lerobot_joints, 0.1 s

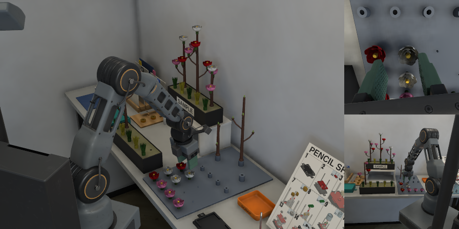R joints 21 24 118 -1 28 7, 461 -155 884, 16 -7 -98, -44 -90 0, 48. Torso joints 477. Camera -777 -683 1816, 79 37 -48, 41 -91 -3
{"j1.pos": 20.8, "j2.pos": 24.3, "j3.pos": 117.7, "j4.pos": -1.5, "j5.pos": 28.0, "j6.pos": 6.7, "grip.pos": 51, "t1.pos": 477.2}

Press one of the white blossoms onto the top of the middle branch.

{"j1.pos": 22.1, "j2.pos": 26.2, "j3.pos": 118.1, "j4.pos": -1.5, "j5.pos": 25.7, "j6.pos": 5.5, "grip.pos": 51, "t1.pos": 477.3}
